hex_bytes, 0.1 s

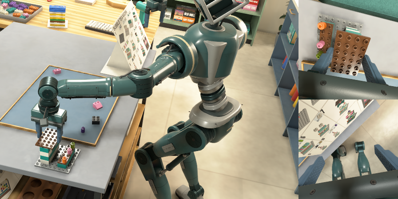R 121 730 1773, 0 100 0, 67 0 74, 110. L -243 881 980, -1 100 0, -98 -1 19, 63. Base. Camera 979, 7 57 82, 99 -13 0

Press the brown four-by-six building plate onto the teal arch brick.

80080080080080080000080080080080080080089B800800800
